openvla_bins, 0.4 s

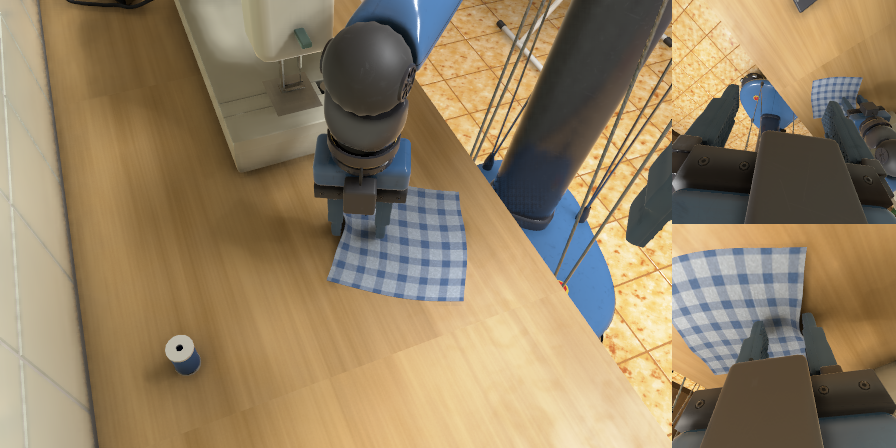R 27 -2 627, 0 56 83, -100 -7 5, 40. L 215 13 275, -3 57 82, -92 -34 21, 94. Camera 535, 3 -57 -82

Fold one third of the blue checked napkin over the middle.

133 126 124 128 128 128 60 128 128 128 128 128 128 255
